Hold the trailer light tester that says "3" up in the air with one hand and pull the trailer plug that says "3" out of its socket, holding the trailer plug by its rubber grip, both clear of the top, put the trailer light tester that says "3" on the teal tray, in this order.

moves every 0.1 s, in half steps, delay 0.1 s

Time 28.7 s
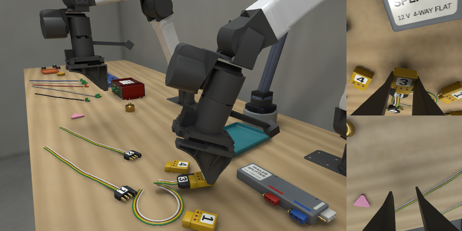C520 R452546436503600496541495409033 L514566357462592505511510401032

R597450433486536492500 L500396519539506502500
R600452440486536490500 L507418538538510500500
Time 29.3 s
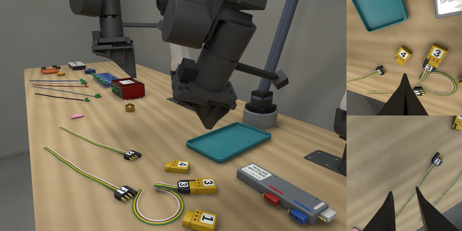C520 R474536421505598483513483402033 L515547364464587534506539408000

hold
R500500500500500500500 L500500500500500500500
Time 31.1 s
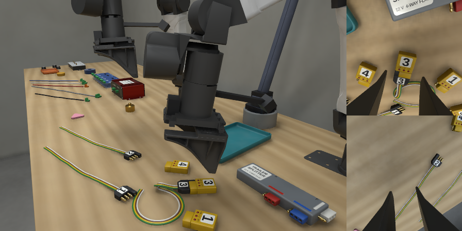C520 R474536421505599484513483402033 L515564356481598501505502400049

L502514499
hold
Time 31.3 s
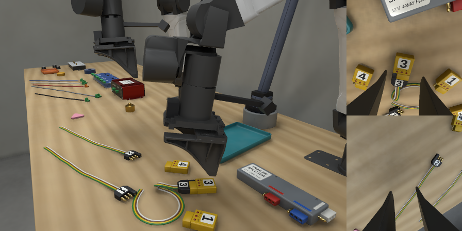C520 R474536421505599484513483402033 L514564356481598500504501400049

hold
L503516501499500498500
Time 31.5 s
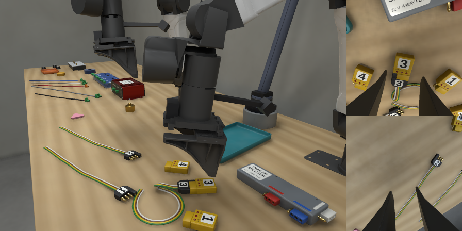C520 R474536421505599484513483402033 L514564356482598500504501400049

L502524503500500500500
L501536506501500502500
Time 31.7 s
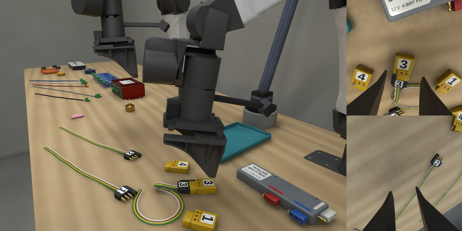C520 R474536421505599484513483402033 L514566356481598500505501400049

L500542507500500504500
L499544506
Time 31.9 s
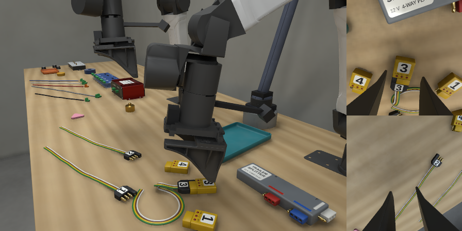C520 R474536421505599484513483402033 L514569357479598500504501400049

L498538504
L498530504
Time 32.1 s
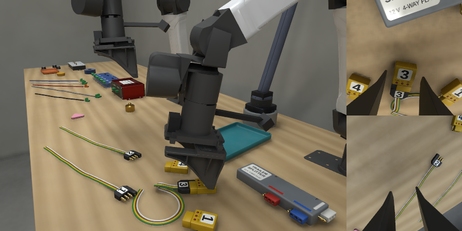C520 R474536421505599484513483402033 L514573357478598500504501400049

L500522504502500499460
L502518503501500497460
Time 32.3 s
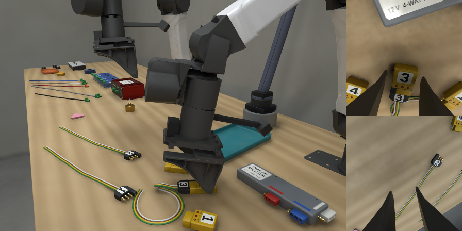C520 R474536421505599484513483402033 L513574357478598500504501400049

L502514503501500497460
L502512503501500497469
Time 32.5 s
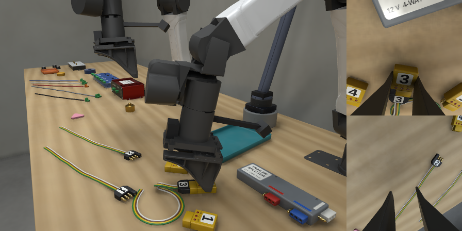C520 R474536421505599484513483402033 L513574357478598500504501400031

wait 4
L504504502502500496500
L504492502505500497500
L502466503512500497500
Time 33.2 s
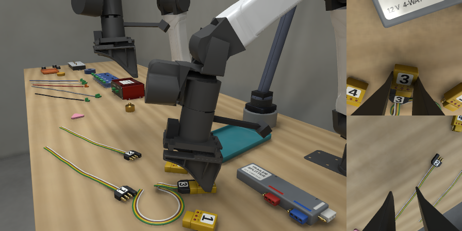C520 R474536421505599484513483402033 L514574357478598500504501400031

L497436502519500500500
L493408500525500503500
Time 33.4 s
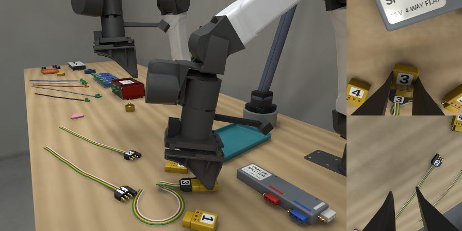C520 R474536421505599484513483402033 L515571357481598505504506400031

R503500501 L495394503532500506500
R513496499499502498500 L500400519536502506500
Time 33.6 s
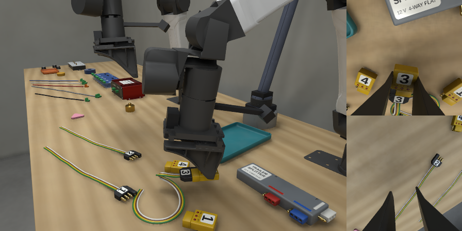C520 R474536421505599484513483402033 L514563357481597514505515401031

R528490499498506497500 L506414536538506505500
R558482499496512493500 L515436562538510505500
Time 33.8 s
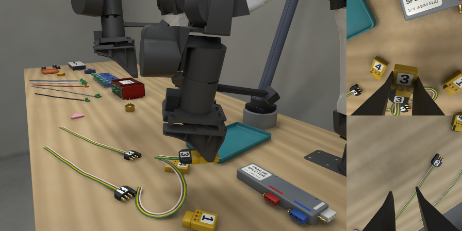C520 R475536421506598484511483402033 L515555360481595526504527404031

R584472499494516490500 L521452579536514506500
R601464496493520485500 L524464591536516508500
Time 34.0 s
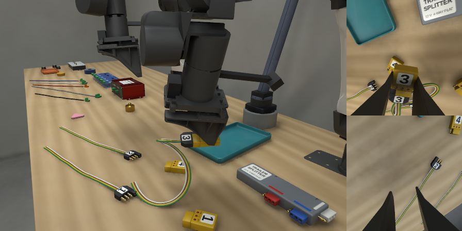C520 R481534421507598482507482402033 L516550366482590539501539408031

R606460496493522485500 L530472601535516507500
R609460498493524485500 L533478607535518504500
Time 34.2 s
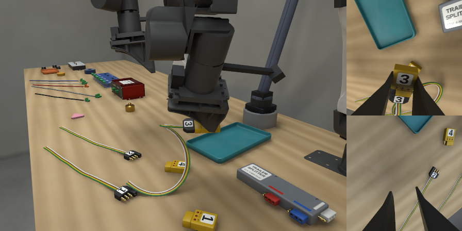C520 R491530420511597479499479402033 L518547375482585550495550413031

R610464500495522484500 L533480607537518503500
R600476502496520486500 L532482605538516505500
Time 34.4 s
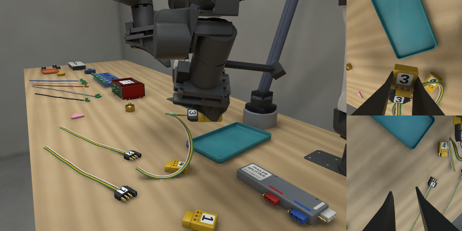C520 R501527419513596476490477403033 L521545385485578560489559420031

R585490501497516488500 L533480607538516505500
R560512502497512492500 L531480599535516504500
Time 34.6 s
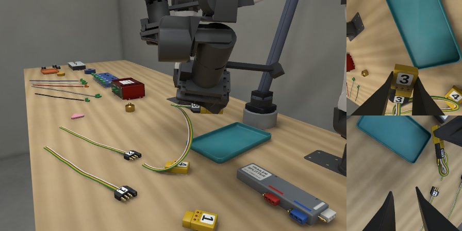C520 R511525419516595474483476404033 L524544395487570570485568429031

R540530501 L530480590533516503500
R522534501 L525484567527512502500
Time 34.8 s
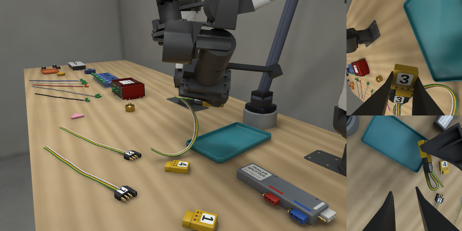C520 R516526419517595473479476405033 L527543405490562578481576437031

R510526501497502499500 L519486545520508502500
R504516500 L512488528511506503500
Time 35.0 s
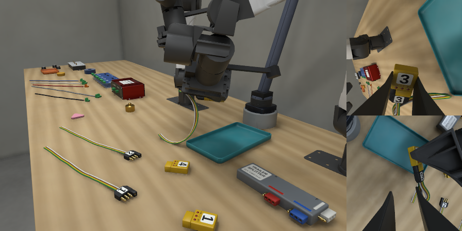C520 R517529419518595473479477405033 L528542409492557582479579443031

hold
L506492506
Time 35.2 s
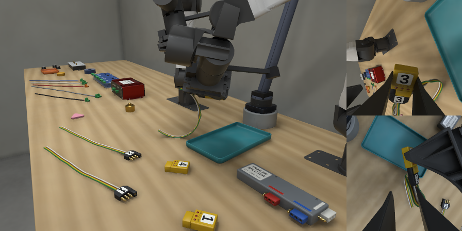C520 R518531419518594472478476405033 L529542412493554584477581446031

hold
hold
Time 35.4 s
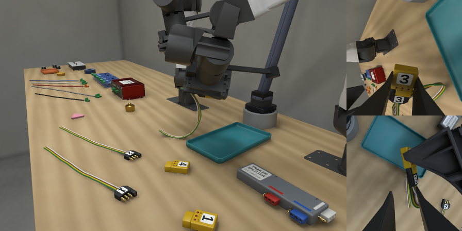C520 R518531419518594472478476405033 L529542412494554584477581446031

hold
hold
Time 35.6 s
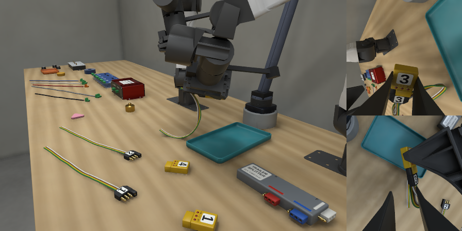C520 R518531419518594472478476405033 L529542412494554584477581446031

hold
hold
